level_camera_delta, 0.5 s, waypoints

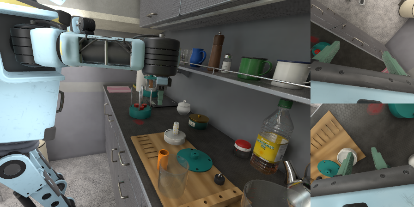R 43 241 755, 0 100 1, 0 -1 100, 46. L -384 115 979, 0 100 0, -66 0 75, 110. Base. Camera 402, 3 32 95, 100 -8 0

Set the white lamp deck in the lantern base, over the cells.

R574529414500427499500 L500500500 B500500500
